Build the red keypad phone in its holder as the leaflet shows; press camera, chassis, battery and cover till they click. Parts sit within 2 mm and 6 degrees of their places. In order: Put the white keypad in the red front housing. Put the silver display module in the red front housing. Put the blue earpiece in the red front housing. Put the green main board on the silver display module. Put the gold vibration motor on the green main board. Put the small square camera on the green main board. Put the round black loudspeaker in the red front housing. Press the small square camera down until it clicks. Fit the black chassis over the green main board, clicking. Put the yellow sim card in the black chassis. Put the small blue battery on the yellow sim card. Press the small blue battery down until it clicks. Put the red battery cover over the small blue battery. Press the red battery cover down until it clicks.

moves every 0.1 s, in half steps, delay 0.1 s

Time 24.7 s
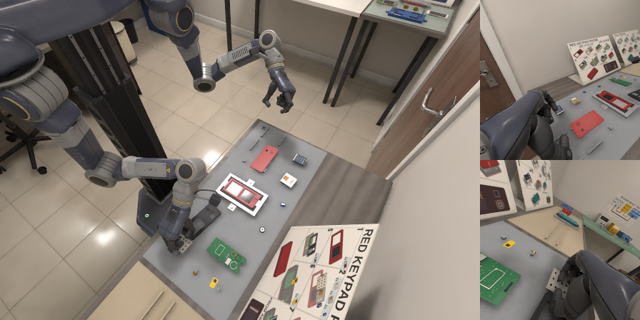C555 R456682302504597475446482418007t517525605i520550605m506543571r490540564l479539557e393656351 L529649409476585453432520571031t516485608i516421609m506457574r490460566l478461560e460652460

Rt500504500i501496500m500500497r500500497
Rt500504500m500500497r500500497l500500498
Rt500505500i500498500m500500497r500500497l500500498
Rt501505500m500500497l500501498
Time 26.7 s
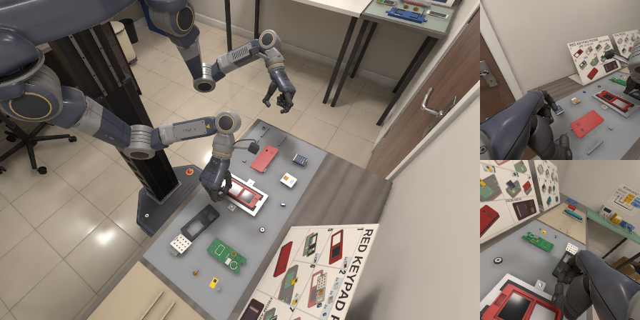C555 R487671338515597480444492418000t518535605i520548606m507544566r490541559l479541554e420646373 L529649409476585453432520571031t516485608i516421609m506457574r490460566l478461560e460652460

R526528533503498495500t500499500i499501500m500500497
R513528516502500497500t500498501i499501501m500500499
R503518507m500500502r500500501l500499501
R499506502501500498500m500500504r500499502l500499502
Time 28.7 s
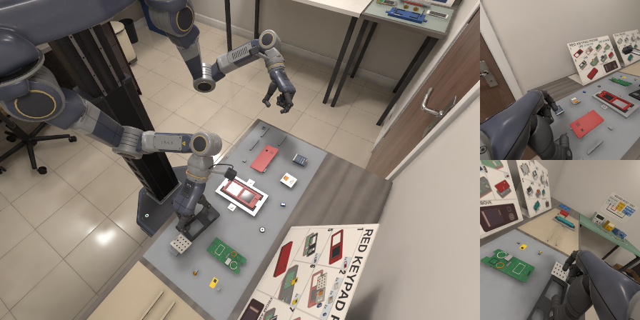C555 R466670313506597474442483420032t516514608i516579609m507543574r490540565l479539560e408651372 L529649409476585453432520571031t516485608i516421609m506457574r490460566l478461560e460652460

R458520455495502507500
R469522467497502505500
R480524479498502503500
R489516488
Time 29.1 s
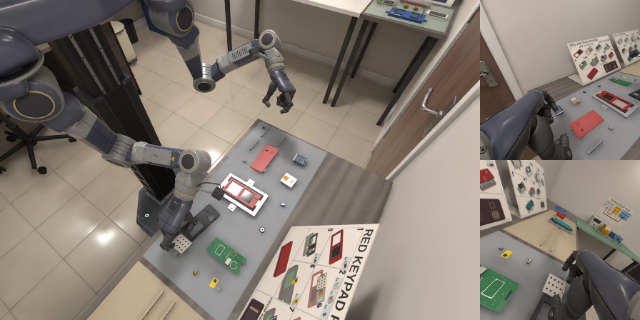C555 R457674303501596472442478422032t516514608i516580609m507543574r490540566l479539560e402653367 L529649409476585453432520571031t516485608i516421609m506457574r490460566l478461560e460652460

hold
R497500501
hold
hold
R497510501
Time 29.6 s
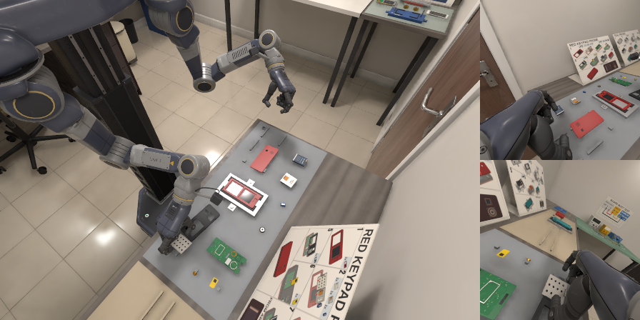C555 R455677301500596471442477422032t516514608i516580609m507543574r490540566l479539560e400654366 L529649409476585453432520571031t516485608i516421609m506457574r490460566l478461560e460652460

R497524501497500501500
R496528499
R497524501500500500500
R497516501
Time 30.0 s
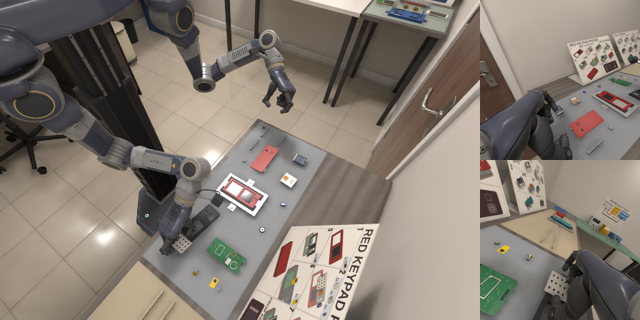C555 R455680301500595470442475423032t516515607i516580609m507543574r490540566l479539560e399654365 L529649409476585453432520571031t516485608i516421609m506457574r490460566l478461560e460652460

R497516498t500501500i500497499
Rt500504500i501495499
Rt500504500
Rt500504500i500496500
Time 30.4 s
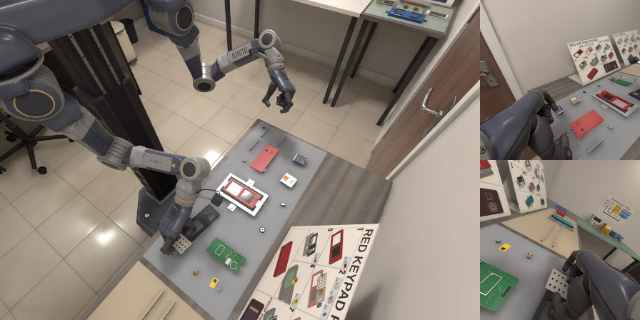C555 R456681302501596471442477422027t516518606i516577608m507543574r490540566l479539560e399654365 L529649409476585452432521571031t516485608i516421609m506457574r490460566l478461560e460652460

Rt500504500i500495500
Ri500495500
Ri501495500
Rt500502501i501495500
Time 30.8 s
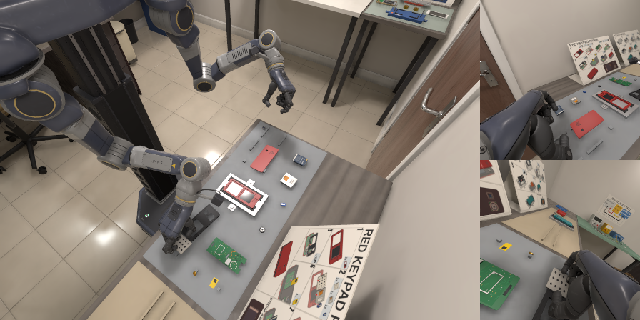C555 R456681302501596471442477422021t517521606i517571608m507543574r490540566l479539560e399654365 L529649409476585452432521571031t516485608i516421609m506457574r490460566l478461560e460652460

Rt500498501i501495500
Ri501495500
Ri500495500
Rt499498501i500495500
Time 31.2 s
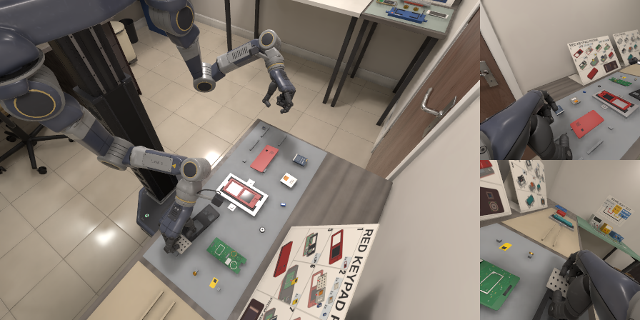C555 R456681302501596471442477422018t517521605i518565608m507543574r490540566l479539560e399654365 L529649409476585452432521571031t516485608i516421609m506457574r490460566l478461560e460652460

Ri500495500
Ri501495500
Ri501495500
Ri501495500
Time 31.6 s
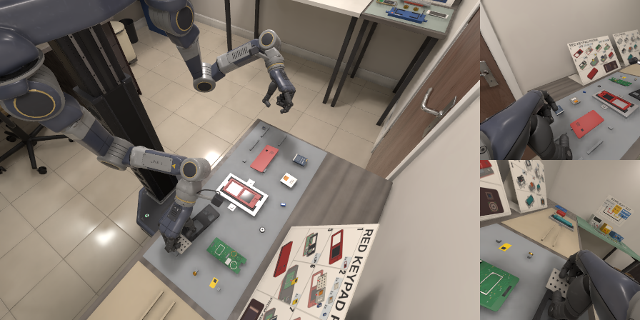C555 R456681302501596471442477422016t517520606i518559608m507543574r490540566l479539560e399654365 L529649409476585452432521571031t516485608i516421609m506457574r490460566l478461560e460652460

Ri500495500
Ri500495500
Rt500502500i500498498
Rt500506500i501496497m500500498r500500497l500500498
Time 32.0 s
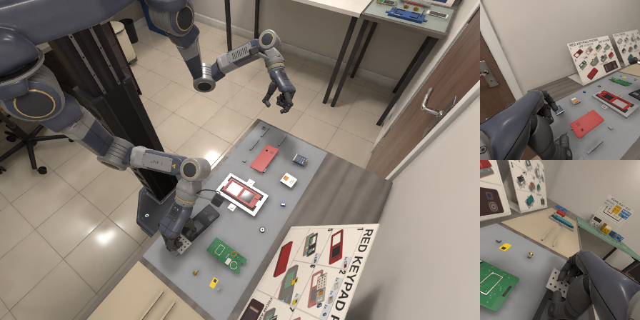C555 R456681302501596471442477422013t517520606i519554608m507543574r490540566l479539560e399654365 L529649409476585452432521571031t516485608i516421609m506457574r490460566l478461560e460652460

Rt500508499i501495496m500500497l501500497
Ri501496498m500500497r500500497
Rt500504500i500496499m500500497r500500497l501501497
Rt500504501i500496500m500500497r500500497
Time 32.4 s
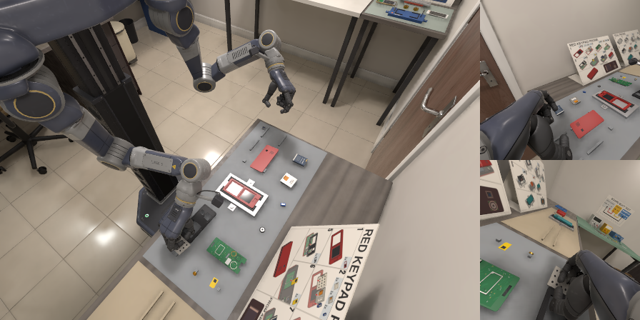C555 R456682302500596471442477422003t517528604i520549605m507543571r490540563l479539557e399654365 L529649409476585453432520571031t516485608i516421609m506457574r490460566l478461560e460652460

Rt500504501m500500497r500500497l501500498
Rt500504500m500500497r500500497l500500498
Rt500504500i500499499m500500497l500500498
R495492497t500504500m500500497r500501497l500500498
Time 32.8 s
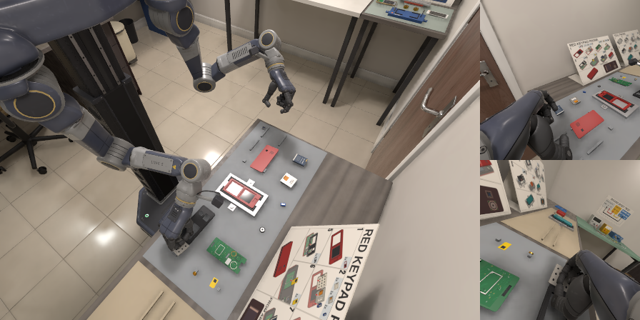C555 R456682302500596471442476422000t517533604i520546605m507543568r490540560l479540555e399654365 L529649409476585452432520571031t516485608i516421609m506457574r490460566l478461560e460652460

R497478498m500500497l500501498
R510462514502500497500t500499501i499502501m500500497r500501498l500501498
R527454535503498495500m500502499r499502499l500501499e530490528
R545460555505496493500i500501501m499501502r499501501l500500501e538484536
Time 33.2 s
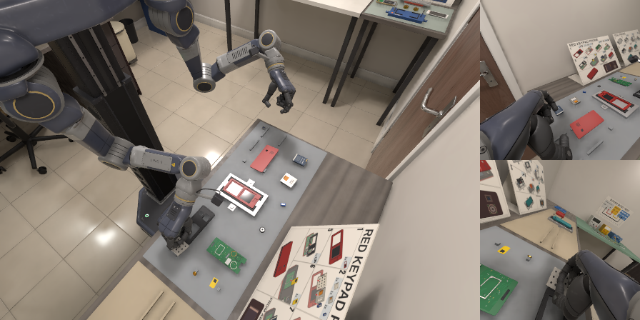C555 R456678302501596471441477422000t517536605i520547606m507543564r490541557l479541552e400654366 L529649408476585453432520571031t516485608i516421609m506457574r490460566l478461560e460652460

R557470568504498491500t500502499i500499499m499501503r500500503l500500502e543480539
R561480573504498491500t501504498i501497498m500500502r500500501e543478539
R563488577506498492500t501504498m500500499r500501499l500501499
R563496577506498492500m500501498
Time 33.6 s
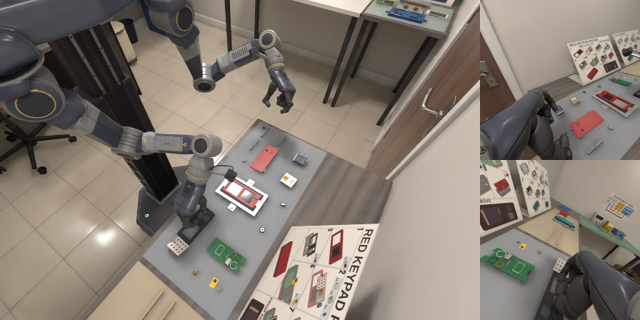C555 R469671317507596474442483420000t518536605i520548606m506544566r490542559l478541553e409650374 L529649409476585453432520571031t516485608i516421609m506457574r490460566l478461560e460652460

R563500577506496492500t500499501i499500500m500500497r500501497l500501498
R562506576506496492500t500498501i499501501m500500499r500500499l501500500
R558512571506498492500m500499502r500499502l501499501
R550518561506498492500m500499504r500499503l501499503
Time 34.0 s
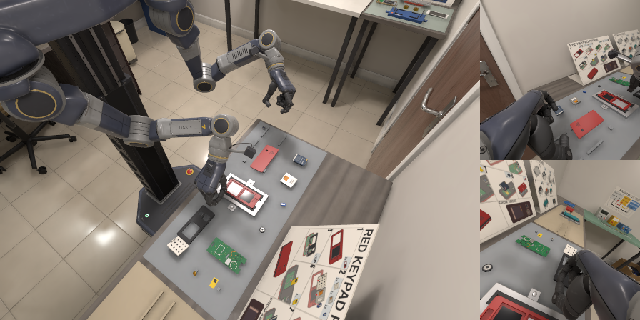C555 R484671334513597478443489419000t518535605i520548606m506545563r490543556l478542551e418644381 L529649409476585453432520571031t516485608i516421609m506457574r490460566l478461560e460652460

R541524550506498492500t500503499i500498498m500500503
R526528533505498493500t500504498i501496497m500501500r500501500l500501500e513486513
R512528518m500501498r500501498l500501498
R503518509t500502499i500498499m500500497
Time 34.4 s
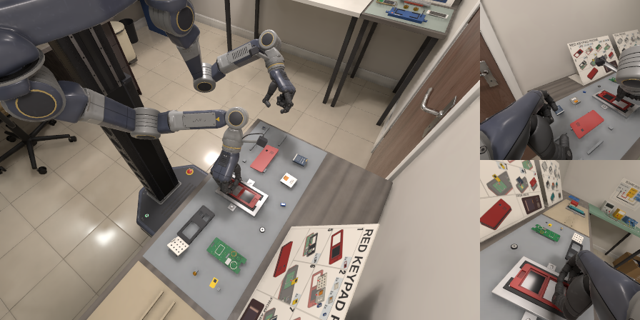C555 R494676345518597481443495418000t518536605i520548606m506544566r490542559l479541554e423639385 L529649409476585453432520571031t516485608i516421609m506457574r490460566l478461560e460652460

R499506502501498498500t500498501i500501501m500500498r500500498
Rm500500501r500499501l500499501
Rm500500503r500499502
Rt500501499i500499499r500499503l501499502
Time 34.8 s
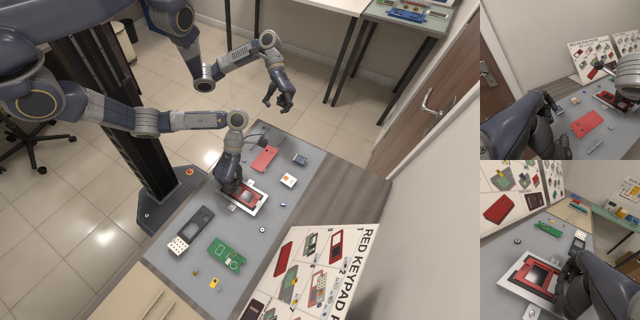C555 R495679346519596482444496417000t518535605i520548607m506544564r490542557l478541552e422639385 L529649409476585453432520571031t516485608i516421609m506457574r490460566l478461560e460652460

R497492498500496500500t500504498i500497498m500500501r500500501l501500500
R495482497503490499500m500500499r500501499l500500499
R493480495503482499500t500499502i500503500m500499500r500500499l501500500
R491482492503474499500t498490504i497517504m500500502r500499503l500500503
